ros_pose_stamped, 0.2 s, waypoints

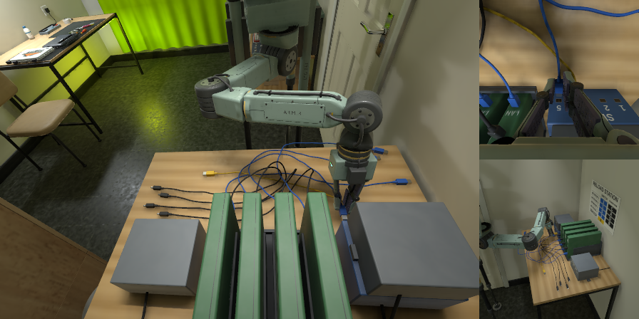R 762 78 61, 25 -3 -97, 12 99 0, 14. Camera 1054 -142 592, -67 -5 -74, 5 99 -11
pose: {position: {x: 0.7624, y: 0.0776, z: 0.0614}, orientation: {x: 0.060, y: 0.990, z: -0.007, w: 0.129}}
gripper: {position: 0.0138}

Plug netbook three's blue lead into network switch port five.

pose: {position: {x: 0.7678, y: 0.0776, z: 0.0574}, orientation: {x: 0.059, y: 0.990, z: -0.008, w: 0.131}}
gripper: {position: 0.0000}
